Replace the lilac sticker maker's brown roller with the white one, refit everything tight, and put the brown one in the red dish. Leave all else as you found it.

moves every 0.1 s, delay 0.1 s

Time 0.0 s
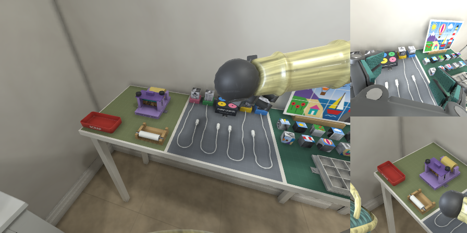C540 R561568357555553565571512431112e644513298 E494540

hold
B499500504
B498500516
B496500531
R498500501 B493500544
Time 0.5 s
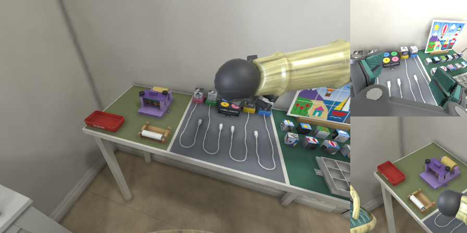C540 R561568357555553565571512431112e645513297 E494540

B492500556
R498499500 B491499564
R498500501 B490499570
B490499571
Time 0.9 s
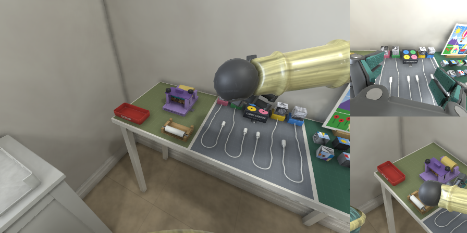C540 R560569357555553565571512431112e646513294 E494540

R499499499 B490499567
B490499562
B492500553
B494500541
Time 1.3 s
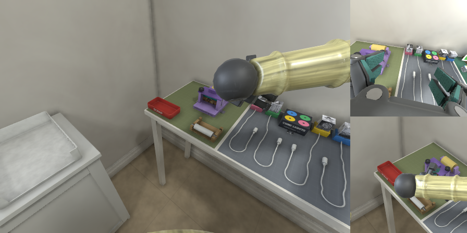C540 R560568357555553565571512430112e645513296 E494540

R501500500 B496500527
R502500499 B499500512
hold
hold
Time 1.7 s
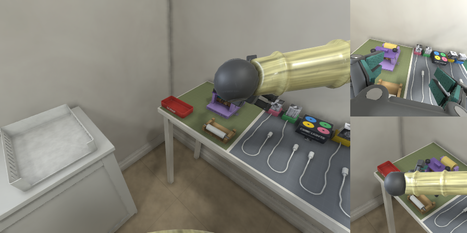C540 R561568357555552565571512430112e644513298 E494540

hold
hold
E493498
E472492
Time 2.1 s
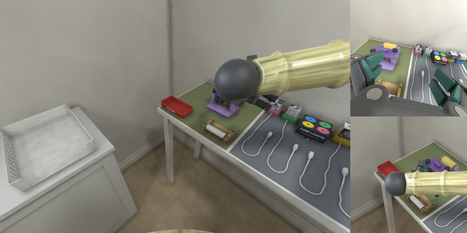C540 R561569357555553565571512431112e644513298 E494540

E446485
E429480
E432481
E455487
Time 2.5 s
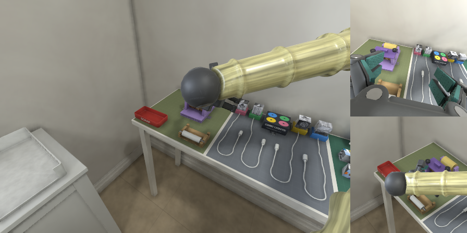C536 R530570367539553575585512448112e625515328 E482536

hold
hold
hold
hold
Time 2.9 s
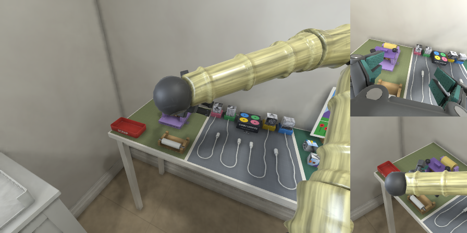C534 R514571370530553579590512458112e612515342 E475534

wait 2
R499501510496503509494e510499492
R499502521492506518484e521507489
R499502531488510526500
R497504538484513531490
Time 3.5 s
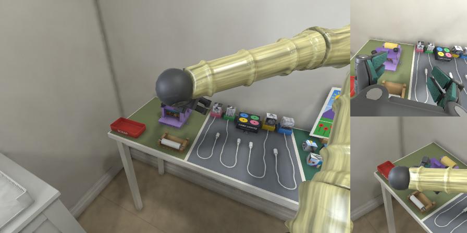C534 R514571375527561575586521453095e616516340 E475534

R496505542482516532500
R497504542481518531488
R497505543480521527500
R497507544479524523489
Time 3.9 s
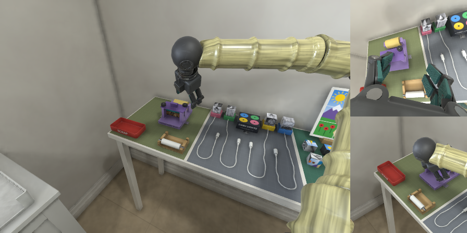C534 R513574392508586551556539427075e626530340 E475534

R496509543479525516500
R497509541481525511491
R497509538483525505500e474499520
R498510535484523501496
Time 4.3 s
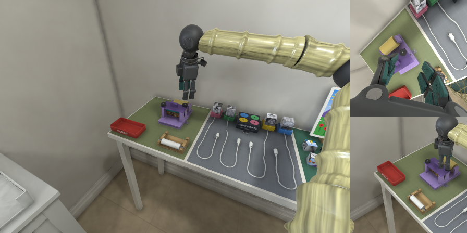C534 R512577411497598521514521403054e620532346 E475534

R498509529487519500500
R499506520492514499500
R498502509497507499500
R498500502
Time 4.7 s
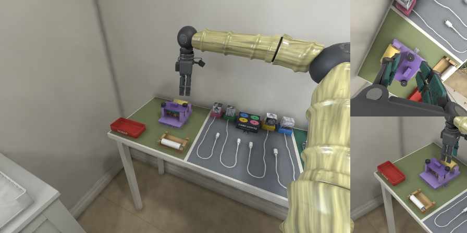C534 R512582424500600500485500401050e609531354 E475534

hold
hold
R500499500500500500500
hold
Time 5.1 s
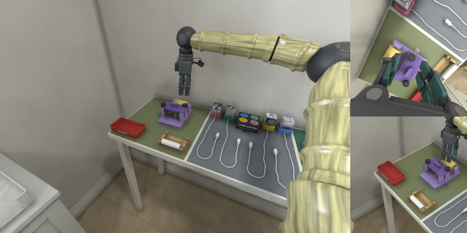C534 R511582425500600500483500401050e608531354 E475534

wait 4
R499499499
hold
hold
hold
R500508498500500500496
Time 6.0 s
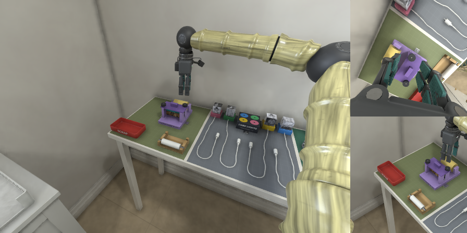C534 R511582425500600500483500401050e608531354 E475534

R501517496500500500492
R501522496
R501522496500500500496
R500522496
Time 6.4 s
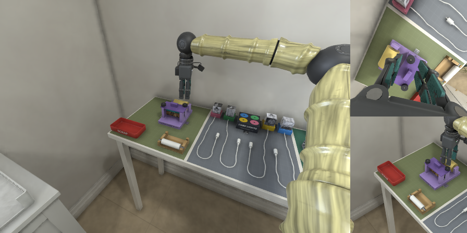C534 R512588423500600500483500401042e610533354 E475534

R501521496
R501519497
R500516498
R499509499
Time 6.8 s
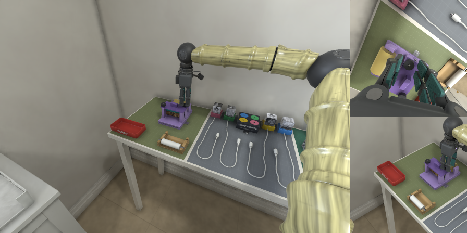C534 R512597422500600500483500401038e611536355 E475534

R499502500500500500497
hold
hold
R499499499500500500465
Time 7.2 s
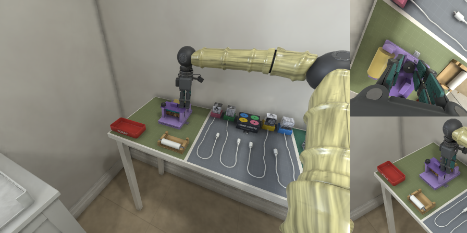C534 R512600422500600500483500401035e611537355 E475534

hold
hold
hold
R499500500500496500500
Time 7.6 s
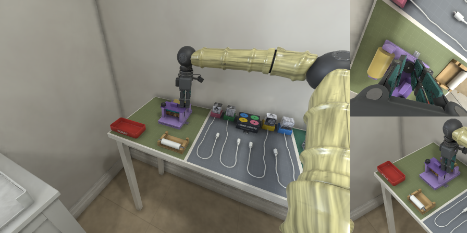C534 R512600422500600500483500402023e611537355 E475534

R498500500500478500500e500506502
R498500500500458500500
R498500500500450500500
R498500500500448500500
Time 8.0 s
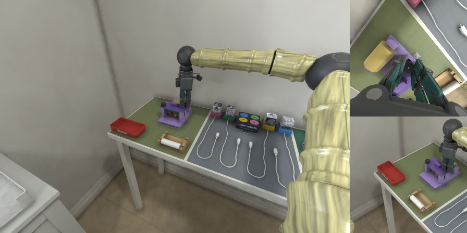C534 R512599422500600500515500401023e611538355 E475534

R498500500500447500500e502509503
R498500500500448500500
R498500500500448500500
R498500500500448500500
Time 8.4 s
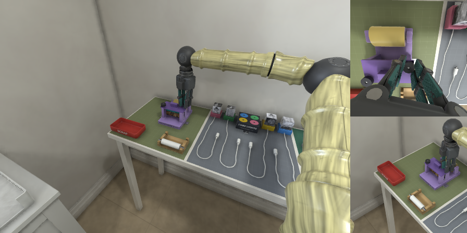C534 R512600422500600500581500441023e612542356 E475534

R498500500500447500500
R498500500500448500500e501509502
R498500500500448500500
R498500500500447500500
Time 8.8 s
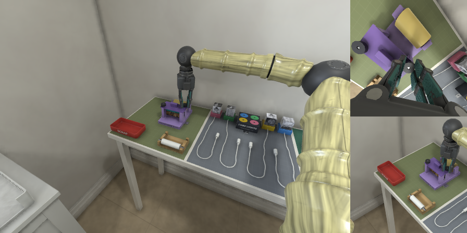C534 R512599422500600500599500515023e612544357 E475534

R498500500500448501500
R498500500500448500500
R498500500500448500500e501508502
R498500500500448500500
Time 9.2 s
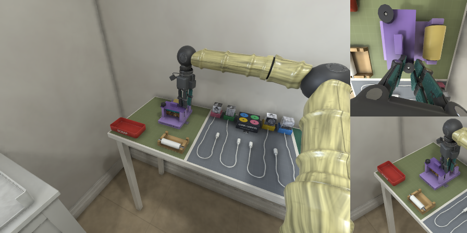C534 R512599422500600500559500581023e613546358 E475534

R498500500500448500500
R498500500500448500500
R498500500500448500500
R498500500500448500500e499507503
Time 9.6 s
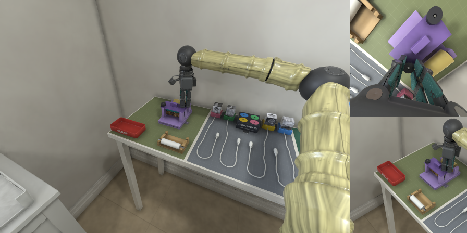C534 R512599422500600500485500599023e613548358 E475534

R498500500500448500500
R498500500500447500500
R498500500500448500500
R498500500500448500500
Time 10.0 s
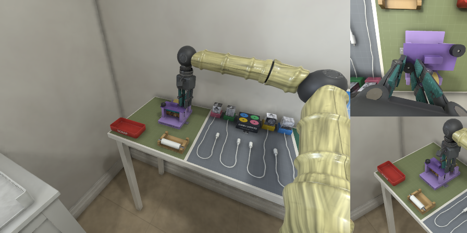C534 R512599422500600500419500559023e613551359 E475534

R498500500500447500500e499505502
R498500500500448500500
R498500500500448500500
R498500500500448499500e499506502
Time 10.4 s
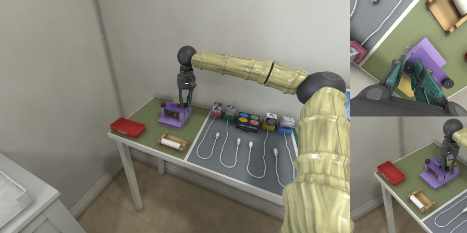C534 R512599422500600500401500485023e613553359 E475534

R498500499500448499500
R498500499500461500500
R498500499500482500500
hold
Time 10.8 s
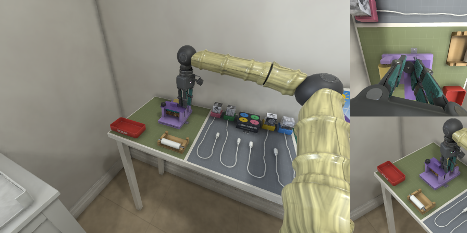C534 R512599422500600500435500424023e613554360 E475534

hold
R498500499500500500512
hold
hold
